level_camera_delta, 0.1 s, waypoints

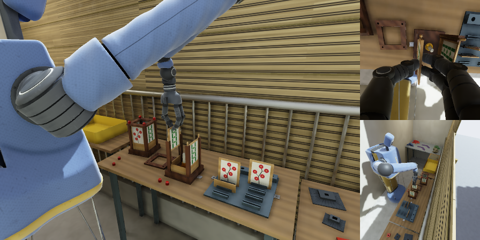R -46 343 966, 5 100 -2, 85 -5 -52, 0, tips 0 -11 176, 15 11 178, -15 11 178. Base. Camera 595, -1 31 95, 100 4 0

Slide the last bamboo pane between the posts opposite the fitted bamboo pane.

R500563499500500501500t500513493i500488495m500489495 B500501500
